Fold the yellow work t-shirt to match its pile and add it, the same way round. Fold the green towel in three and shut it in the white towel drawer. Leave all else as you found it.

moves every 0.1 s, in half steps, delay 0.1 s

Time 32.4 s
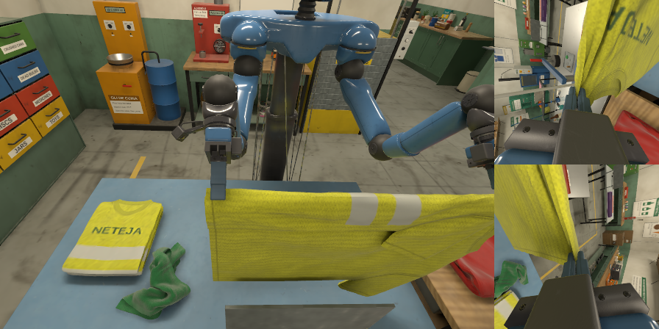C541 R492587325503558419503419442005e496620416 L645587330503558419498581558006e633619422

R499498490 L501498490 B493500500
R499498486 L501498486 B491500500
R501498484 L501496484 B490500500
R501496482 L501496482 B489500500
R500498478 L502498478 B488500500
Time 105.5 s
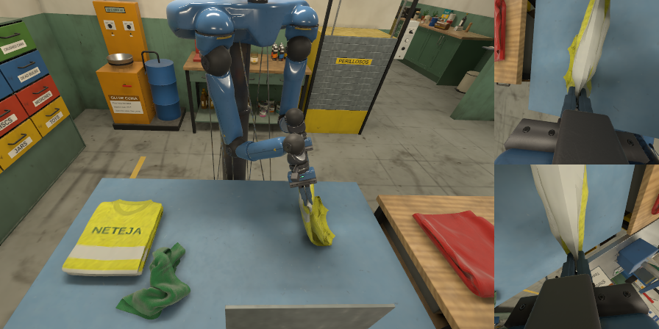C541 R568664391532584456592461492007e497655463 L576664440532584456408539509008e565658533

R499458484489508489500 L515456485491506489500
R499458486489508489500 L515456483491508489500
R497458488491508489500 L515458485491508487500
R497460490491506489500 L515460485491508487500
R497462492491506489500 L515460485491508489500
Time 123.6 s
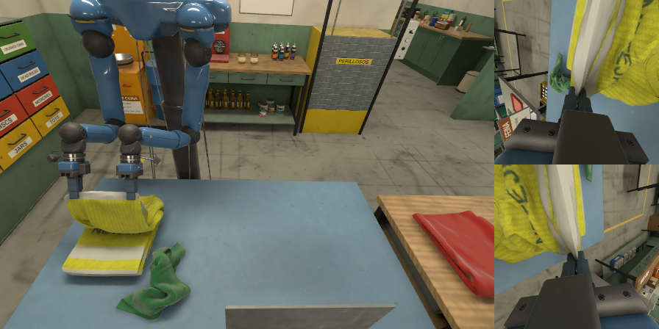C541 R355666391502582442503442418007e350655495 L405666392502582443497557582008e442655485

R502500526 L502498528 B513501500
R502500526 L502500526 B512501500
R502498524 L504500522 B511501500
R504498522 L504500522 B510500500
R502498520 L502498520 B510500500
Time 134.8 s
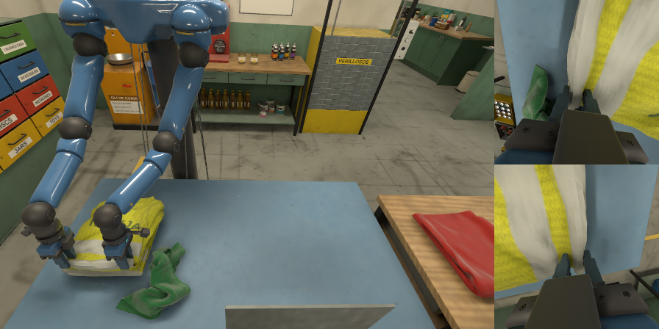C541 R355705351501599488504488401028e351620433 L405705351500599488496512599029e432631432

R499496492496500500500 L501496492496500500497
R501496488496500500500 L501494488496500500500
R501494484496500500500 L501492482496500498509
R500490480494500500500 L500492480496500498500
R500492480 L500490480494500500500
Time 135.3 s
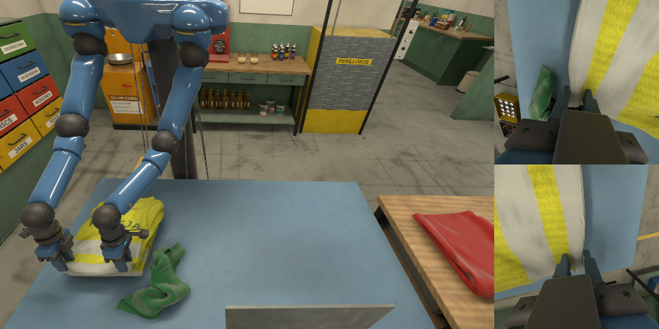C541 R355703347500599485504485401028e351616431 L405703347501599485496515599026e431630430

R501488482496500498500e500462478 L501490484e500494496
R501488486494500499500e501462484 L501488486496500500500e500486494
R501482488e500498502 L501482488494500500500
R501484494498500500500e500530520 L501484494
R499476492496500500500e500536520 L500476494498500498500
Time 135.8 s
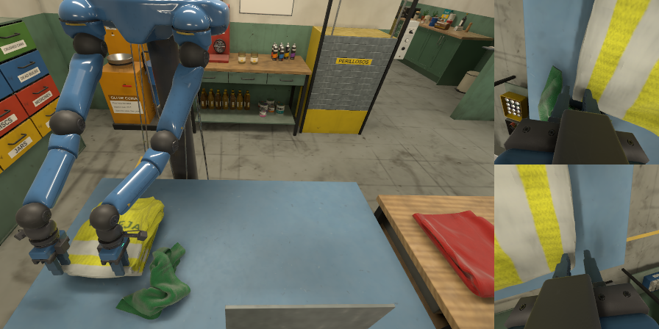C541 R356700343501598480504480402028e351611428 L406700343501598480496520598028e431628429

R500474496 L500472494496500498500
R500472498498500500500 L500472496
R500470498496500500532 L500470496496502500533
R500470500494500500500 L500468500496500500500
R500468506494500499500 L501470508494500500500
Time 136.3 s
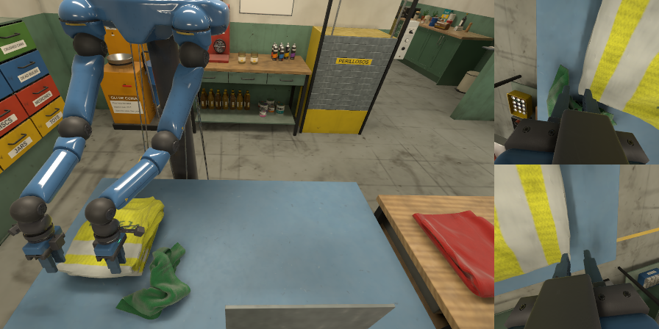C541 R355693342500597477504477403028e351619433 L406692342501597477497523597028e432629430

R501468514494500499500 L499468514492500501500
R500466520494500500500 L500466520494500500500
R498466526494500500500 L498464526494500499500
R499464532494500500500 L499466534494500499500
R499464540494500499500 L499464540494500499500
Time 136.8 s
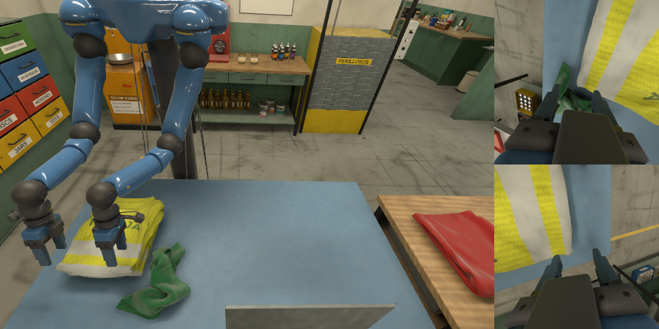C541 R355683347501596471504471404060e351631442 L405683347501596471497529596061e433636437

R500462546492500499500 L500462544494500500500
R498460550492500501500 L498462548494500500500
R498458554494500500500 L498460554494500499500
R497458558494500500500 L499458558494500499500
R497460556494500500500 L499460556494500500500
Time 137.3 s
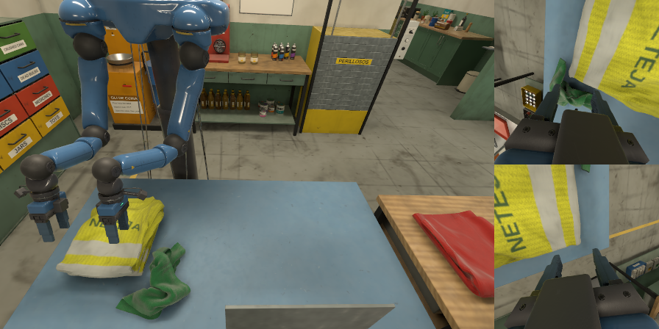C541 R355672360501593464504464407060e350642456 L405672360501594465497535593061e434645448

R499476534 L499476536
R501492510 L499492512
hold
hold
hold
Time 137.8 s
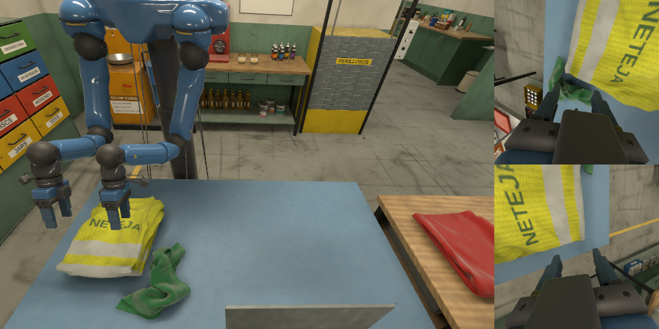C541 R355668367501593462504462407060e350646462 L405668367501593463497537593061e435648454

hold
hold
hold
L500498500
hold
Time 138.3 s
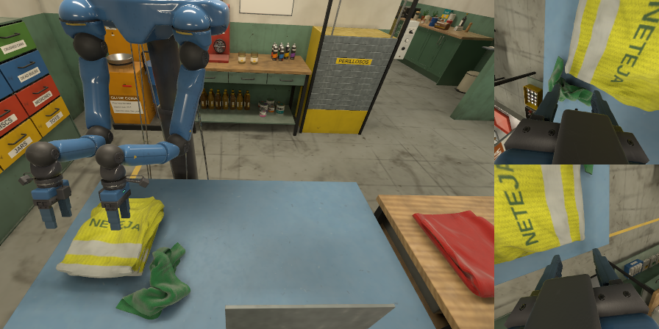C541 R355668367501593462504462407060e350646461 L405668367501593463497537593061e435648454

hold
hold
R504504520500514494500 L515504507500500502500
R507508542501528488500 L529508514502500506500
R510510549501532486500 L536508517503502508500
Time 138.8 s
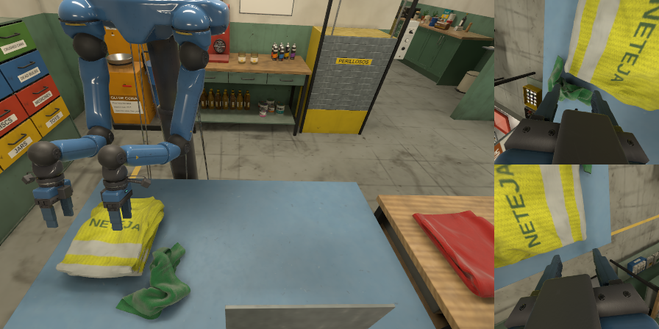C541 R355669369501593463496463407060e350647463 L407668367500593463496537593061e436648454

R510510547499530488500 L538508519502502506500
R510510547501530488500 L536508517502502506500
R510510545501532488500 L533508515503500508500
R510512545501532488500 L533508515503500508500
R510512545501530486500 L535510515502502506500
